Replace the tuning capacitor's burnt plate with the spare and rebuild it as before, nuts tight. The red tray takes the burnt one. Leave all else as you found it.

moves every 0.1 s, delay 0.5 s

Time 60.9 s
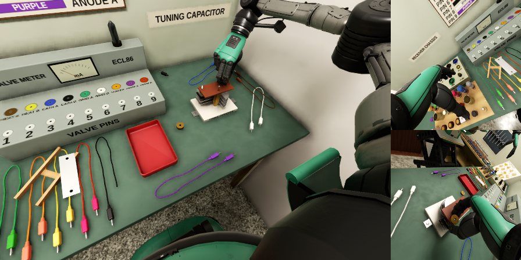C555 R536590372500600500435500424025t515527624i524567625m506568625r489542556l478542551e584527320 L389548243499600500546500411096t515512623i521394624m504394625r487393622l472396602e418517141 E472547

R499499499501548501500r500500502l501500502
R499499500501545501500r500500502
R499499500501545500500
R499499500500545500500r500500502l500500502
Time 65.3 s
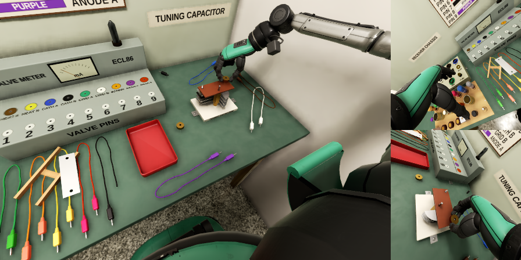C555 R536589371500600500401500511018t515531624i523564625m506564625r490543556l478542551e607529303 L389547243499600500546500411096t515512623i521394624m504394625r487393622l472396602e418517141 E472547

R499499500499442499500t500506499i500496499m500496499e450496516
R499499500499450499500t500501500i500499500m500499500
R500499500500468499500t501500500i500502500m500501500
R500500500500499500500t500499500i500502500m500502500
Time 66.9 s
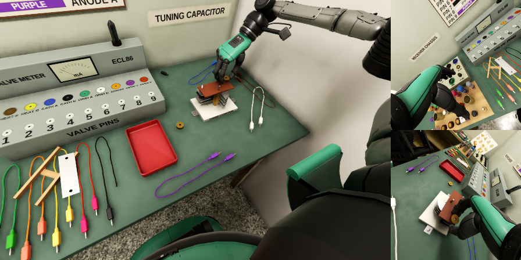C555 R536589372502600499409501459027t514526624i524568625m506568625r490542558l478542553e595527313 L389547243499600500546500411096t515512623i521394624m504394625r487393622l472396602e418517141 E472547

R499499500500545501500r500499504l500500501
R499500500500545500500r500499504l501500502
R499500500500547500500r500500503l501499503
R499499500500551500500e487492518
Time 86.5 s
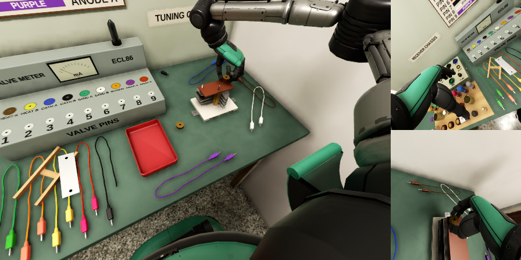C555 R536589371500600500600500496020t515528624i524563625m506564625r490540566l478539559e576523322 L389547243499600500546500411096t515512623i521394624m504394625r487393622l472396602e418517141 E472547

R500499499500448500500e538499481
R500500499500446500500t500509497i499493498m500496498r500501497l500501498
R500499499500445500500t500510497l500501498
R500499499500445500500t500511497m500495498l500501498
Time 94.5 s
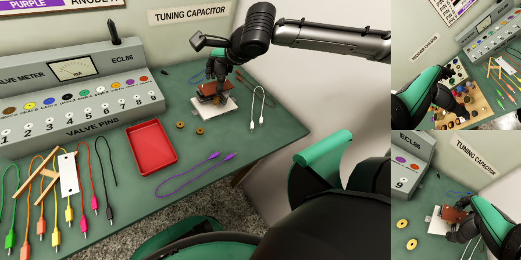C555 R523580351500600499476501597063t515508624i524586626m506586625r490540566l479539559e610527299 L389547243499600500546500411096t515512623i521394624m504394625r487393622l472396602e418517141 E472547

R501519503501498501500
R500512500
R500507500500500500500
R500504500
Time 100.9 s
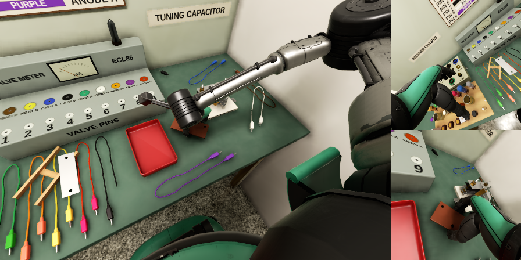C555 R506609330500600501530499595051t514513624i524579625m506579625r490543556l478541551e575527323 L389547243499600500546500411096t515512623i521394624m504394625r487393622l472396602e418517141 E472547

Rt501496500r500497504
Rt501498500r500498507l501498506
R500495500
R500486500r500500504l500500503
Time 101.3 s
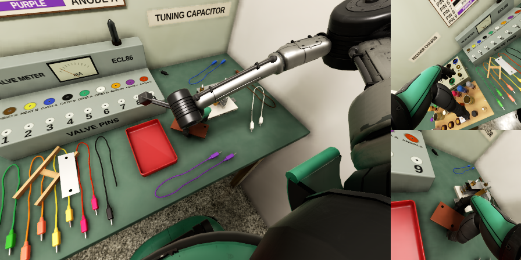C555 R506609330500600501530499595055t514511624i524581625m507582625r490543556l478541551e575527323 L389547243499600500546500411096t515512623i521394624m504394625r487393622l472396602e418517141 E472547

R501475503500497500500t500507500i500494500m500494500r500500503l501500503
R502466507500492500500t500512500i500488500m500489500
R505462515500482500500t500513500i500488500m500488500
R508464523499472500500t500511500i500488500m500488500l500500501e549489475
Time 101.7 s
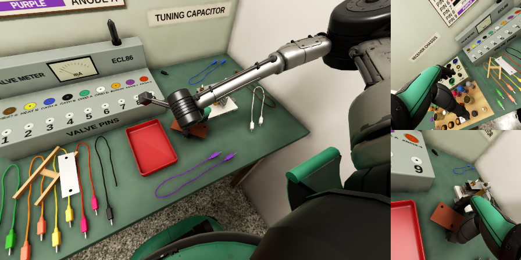C555 R506609330500600501530499595064t515507624i524586625m507586625r490540561l478540554e575527323 L389547243499600500546500411096t515512623i521394624m504394625r487393622l472396602e418517141 E472547

R510469530500465500500t500510500i500488500m500488500e552496469
R511475532500462500500t500509500i500495500m500493500
R511482531500462500500t500507500i500495500m500495500
R511486532500462500500t500503500i500497500m500497500
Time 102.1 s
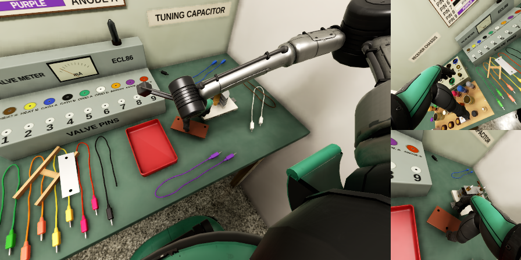C555 R506600332500600501525499597053t515513624i524581625m507581625r490540565l479539559e580524321 L389547243499600500546500411096t515512623i521394624m504394625r487393622l472396602e418517141 E472547

R511491532500463501500t500500499i500498500m500499500
R510496530500465501500t500506499i499496499m500496499r500500499l500500499
R508502525501471501500t500501500i500499500m500499500r501500500l501500500
R506509519501478500500t501506499i499496499m500496499r500500499l501500499
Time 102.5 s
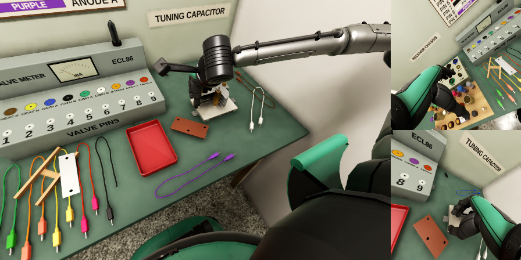C555 R509588342500600500482500598026t515526624i524566625m507567625r490540566l478539560e599523310 L389547243499600500546500411096t515512623i521394624m504394625r487393622l472396602e418517141 E472547

R504515512501486500500t500499500i500501500m500501500r500500501l501500500
R502522505
R501521500t500497501l500500501
R500516499
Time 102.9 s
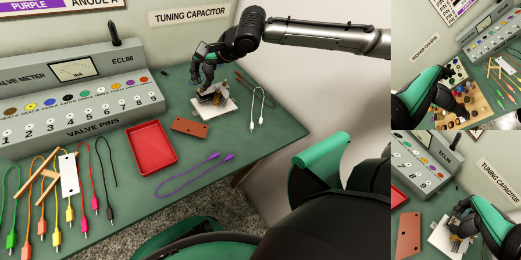C555 R513583355500600499436501577019t515529624i524564625m507564625r490540566l478539560e608526302 L389547243499600500546500411096t515512623i521394624m504394625r487393622l472396602e418517141 E472547

R500508500
R500504500
hold
hold
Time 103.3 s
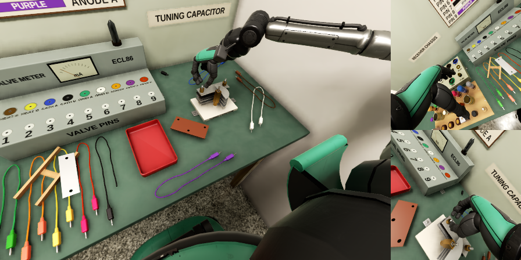C555 R515589360499600499421500561016t515532624i523563625m507563625r490540566l479539559e607527303 L389547243499600500546500411096t515512623i521394624m504394625r487393622l472396602e418517141 E472547

hold
Rt500505500i500496500m500496500e500495501
hold
R499500500t500505500i500496500m500495500
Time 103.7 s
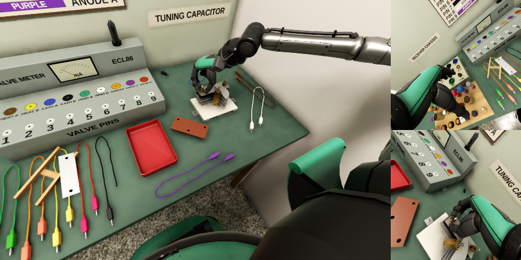C555 R515594360500600500421500561018t515530624i523563625m507564625r490540566l479539560e607528304 L389547243499600500546500411096t515512623i521394624m504394625r487393622l472396602e418517141 E472547

Rt500504500i500496500m500495500
R500500500t500499500i500496500m500495500
Ri500496500m500501500
Rt500502499i500501500m500499499
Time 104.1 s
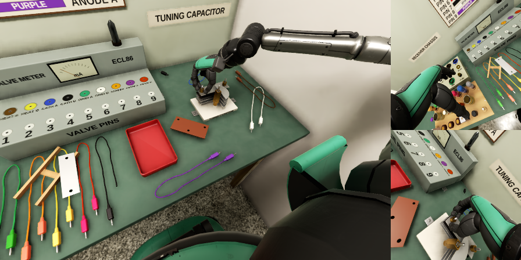C555 R515594360499600500421500561014t515532624i523561625m507562625r490540566l479539560e606528304 L389547243499600500546500411096t515512623i521394624m504394625r487393622l472396602e418517141 E472547

Rt500508498i500500499m500498499r500500499l500500499
Rt500509498m500496499r500500497l500500497
Rt500506499i500498500
R500499500r500500497l501500497
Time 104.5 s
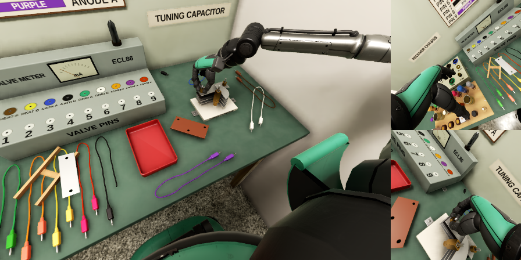C555 R515594360499600500421500561008t515533625i524557625m507557626r490540566l479539560e606527304 L389547243499600500546500411096t515512623i521394624m504394625r487393622l472396602e418517141 E472547

R500494500r500500497
R500487500i499498499l500501498
R500477500
R500470499500499500500r500501498l500501499
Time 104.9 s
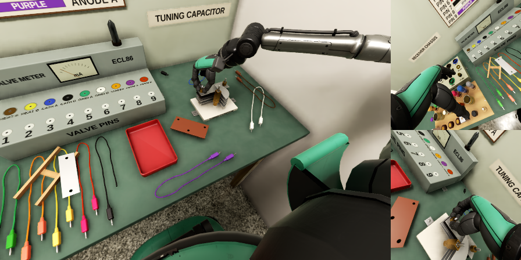C555 R515594360500600500421500561007t515536624i524558625m507558626r490540564l479539558e606527304 L389547243499600500546500411096t515512623i521394624m504394625r487393622l472396602e418517141 E472547

R503472495500497500500
R508481490500494500500r500501499
R516491482500489500500
R522497475499485500500
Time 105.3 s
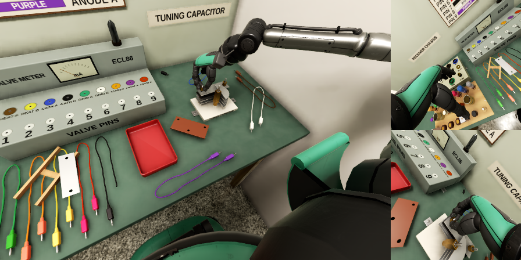C555 R515590360500600500421500561007t515535625i524557625m507558626r490540561l479540555e607527303 L389547243499600500546500411096t515512623i521394624m504394625r487393622l472396602e418517141 E472547

R526502470499482500500
R527506468500481500500t501506498m499496498l500500499
R528510467500481500500t501507498i500497499r500501499
R528512467500481500500
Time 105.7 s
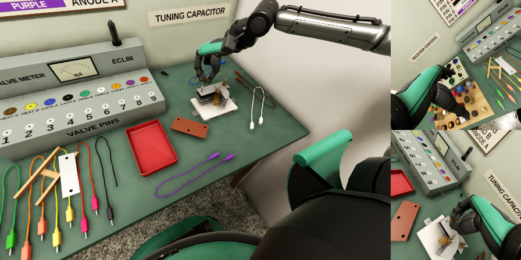C555 R517581357500600500417500556007t515535625i523557625m507558626r490541560l479541555e609527301 L389547243499600500546500411096t515512623i521394624m504394625r487393622l472396602e418517141 E472547

R528515468499481500500r500501499l500500499e512518468
R527517467499481499500t500506498r500500499e510518469
R527520468499480499500e508517470
R528524467499480499500
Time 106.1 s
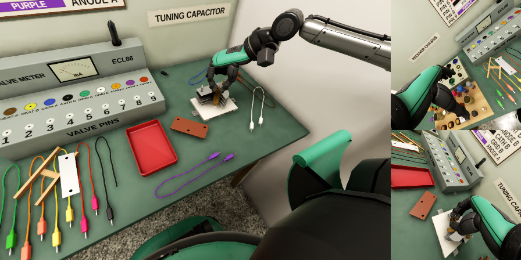C555 R527582346499600500406499535007t515535624i523557625m506558625r490541560l479541554e617533290 L389547243499600500546500411096t515512623i521394624m504394625r487393622l472396602e418517141 E472547

R527528469499481500500
R526534470499483500500
R519536477500487500500
R512534485500491500500t500504499i499498499m500497499
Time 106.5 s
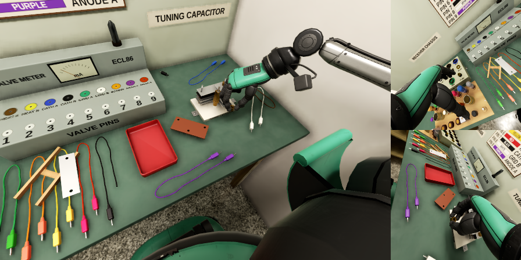C555 R538588333499600500400499509006t516536624i524557625m506557625r490542559l478541553e622540276 L389547243499600500546500411096t515512623i521394624m504394625r487393622l472396602e418517141 E472547

R506527493r500500501
R503520498l501500501
R500511500
hold
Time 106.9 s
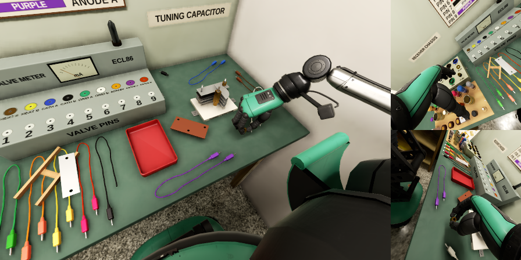C555 R549600321499600500401499484006t516536624i524557625m506557625r490542558l478541553e625545265 L389547243499600500546500411096t515512623i521394624m504394625r487393622l472396602e418517141 E472547

R500500500
hold
hold
R500500501t500503499i500499500m500498499
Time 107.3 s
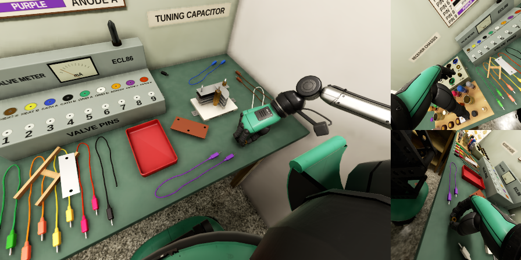C555 R551610318499600499402499478007t516535624i524557625m506557625r490542559l479541554e625544262 L389547243499600500546500411096t515512623i521394624m504394625r487393622l472396602e418517141 E472547

Rt500501500i500499500m500499500e500493505
Rt500499500i500501500m500501500
Rt500498500i500502500m500502500
R500499500t500498500i500503500m500503500
Rt500497500i500503500m500503500
Rt500497500i500503500m500504500r500499502l500499501
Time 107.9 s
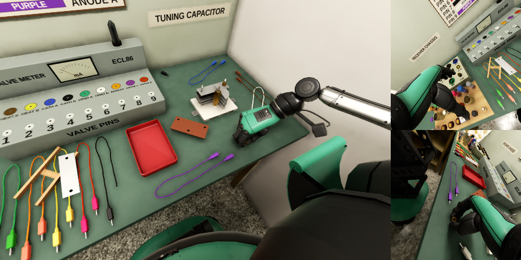C555 R551611318499600500402499478007t516535624i524557625m506557625r490542559l479541554e625544263 L389547243499600500546500411096t515512623i521394624m504394625r487393622l472396602e418517141 E472547

Rr500498503l500499503
Ri500502500r500498503l500498503
R500495500r500499503
R500486500l500500502
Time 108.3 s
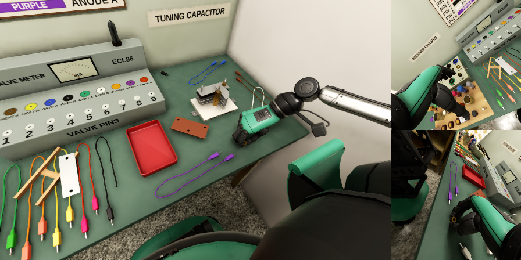C555 R551611318499600499402499478011t515533625i524559625m506559625r490542559l479541554e625542264 L389547243499600500546500411096t515512623i521394624m504394625r487393622l472396602e418517141 E472547

R499476503500501500500r500500502
R497468510500503500500r500500502
R494465521500506500500l501500502
R491467532500510500500
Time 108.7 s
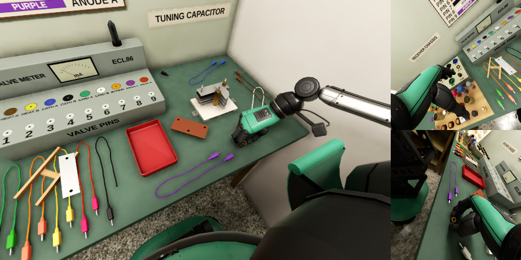C555 R551611318499600500402499478017t515530625i524562625m506563625r490540562l479539556e625542264 L389547243499600500546500411096t515512623i521394624m504394625r487393622l472396602e418517141 E472547

R489472540500513499500l500500501
R488476544500515500500
R487480546500515500500
R487483548500516500500
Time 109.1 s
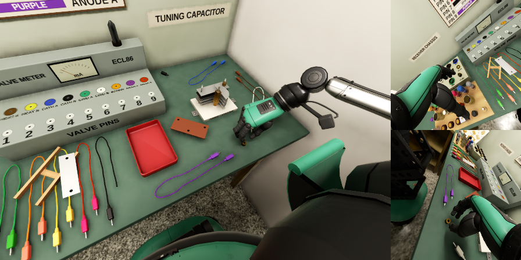C555 R551602320499600500402499480018t515530624i524563625m506563625r490540565l478539558e625542263 L389547243499600500546500411096t515512623i521394624m504394625r487393622l472396602e418517141 E472547

R487486549500516500500
R487490549500516500500
R487493548501516500500
R488497546501515500500
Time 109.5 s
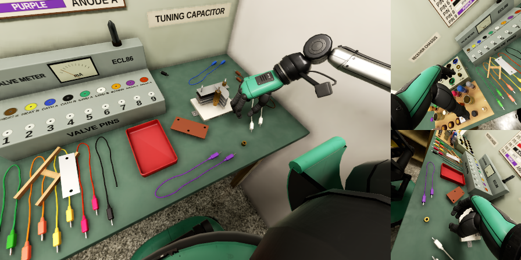C555 R546590334500600500400500496018t515530624i524563625m506563625r490540566l479539560e623539274 L389547243499600500546500411096t515512623i521394624m504394625r487393622l472396602e418517141 E472547

R490503539501513500500
R493509528501510500500
R496516516501506499500
R499521506
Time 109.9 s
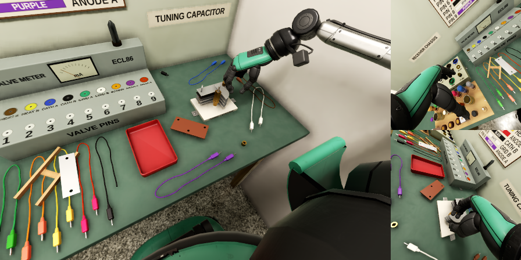C555 R541585354499600499402500518018t515530624i524563625m506563625r490540566l478539560e618533288 L389547243499600500546500411096t515512623i521394624m504394625r487393622l472396602e418517141 E472547

R500522501
R501516500
R500509500
hold
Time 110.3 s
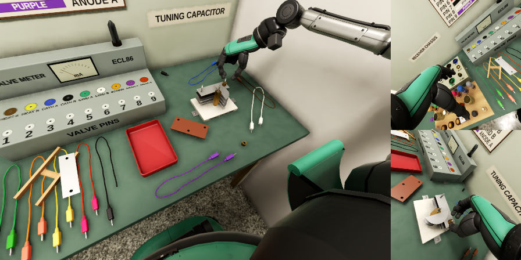C555 R536585369499600499407500536018t515530624i524563625m506563625r490540566l478539560e612530298 L389547243499600500546500411096t515512623i521394624m504394625r487393622l472396602e418517141 E472547

hold
hold
R501500500t500503500i500498500m500497500
Rt500505500i500496500m500495500
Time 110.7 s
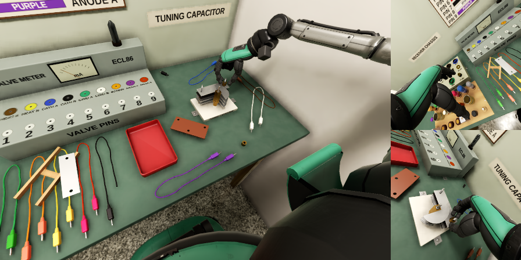C555 R536593371500600499407500538018t515530624i524563625m506563625r490540566l478539560e610531300 L389547243499600500546500411096t515512623i521394624m504394625r487393622l472396602e418517141 E472547

Rt500505500m500495500
Rt500505500i500496500m500495500
Rt500501500i500496500m500494500
Ri500495500m500500499
Rt500505498i499499499m500498498
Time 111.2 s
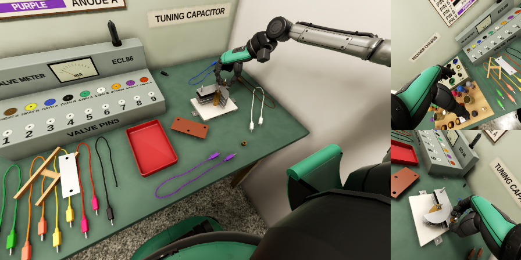C555 R536594371500600500407500538017t515531625i524563625m506563625r490540566l478539560e610531300 L389547243499600500546500411096t515512623i521394624m504394625r487393622l472396602e418517141 E472547

Rt501509497i499499499m500497498r500501498l501500498
Rt501508498i499500499r500500497
Rt500505499m500497499l501500497
Rt500504499r500500497
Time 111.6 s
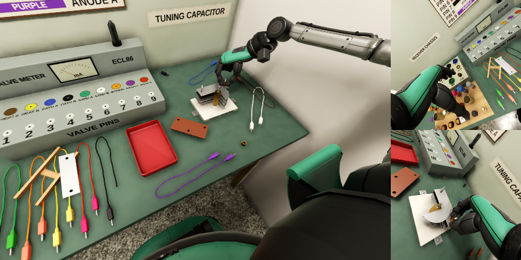C555 R536594371500600500407500538008t515534625i524559625m506558626r490540566l478539560e610531300 L389547243499600500546500411096t515512623i521394624m504394625r487393622l472396602e418517141 E472547

Rl500500498
Rl500501498
Rr499501499
R500496500
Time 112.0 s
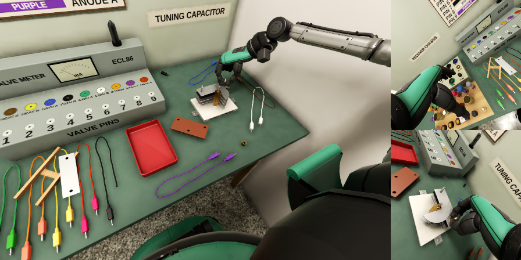C555 R536594371500600499407500538007t515536624i524559625m506558626r491540564l479539558e610531300 L389547243499600500546500411096t515512623i521394624m504394625r487393622l472396602e418517141 E472547

R500489500
R499480500
R499472500
R501472497500499500500
R503478492500497500500
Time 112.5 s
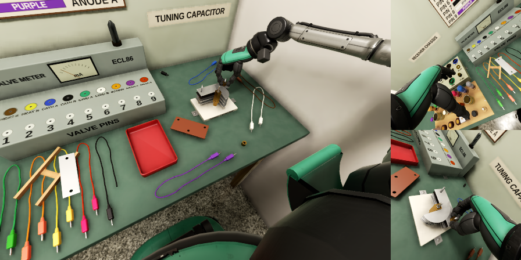C555 R536594371500600499407500538007t515536624i523559625m506558626r490540561l479540555e610531300 L389547243499600500546500411096t515512623i521394624m504394625r487393622l472396602e418517141 E472547

R505488485499493500500
R507495477500489500500
R509503471500485500500
R510508467500484500500
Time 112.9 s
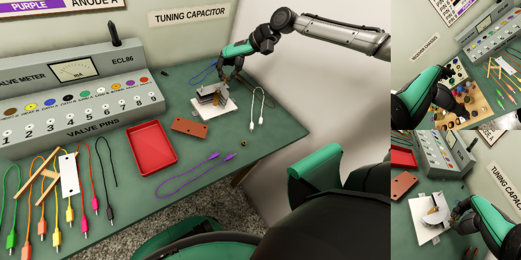C555 R536587371500600500407500538007t515536624i523559625m506558626r490541561l479540555e611530299 L389547243499600500546500411096t515512623i521394624m504394625r487393622l472396602e418517141 E472547

R510513466499483500500r500501499
R511517466499483500500t500506498i500497499l500500499e509509482
R511522465499483500500m500496498e509511482
R511526466500483500500r500501498l500501499e508511482 Le501499499
